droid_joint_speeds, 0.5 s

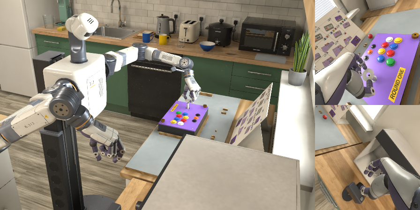R joints 103 95 -71 105 103 -84 -8, 421 -480 317, 0 0 -100, 94 35 0, 35, tips 15 22 124, 23 72 126, 6 72 125, -10 41 66, -21 39 60. L joints 76 82 -80 96 116 -58 -33, 497 398 119, -11 -13 -99, -76 65 0, 20, tips 17 -22 107, 17 -69 108, 6 -44 65, -10 -42 58, -21 -41 52. Torso joints 702. Camera 796 -1181 897, -26 85 -45, 95 31 2

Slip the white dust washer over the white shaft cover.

[0.00, 0.00, 0.00, 0.00, 0.00, 0.00, 0.00, 0.63, 0.000, 0.000, 0.000, 0.000, 0.000, 0.000, 0.000, 0.000, 0.000, 0.000, 0.000, 0.000, 0.000, 0.000, 0.000, -0.07, -0.01, -0.03, -0.02, 0.01, 0.09, -0.06, 0.96, 0.000, 0.000, 0.000, 0.000, 0.000, 0.000, 0.000, 0.000, 0.000, 0.000, 0.000, 0.000, 0.000, 0.000, 0.000, 0.000]
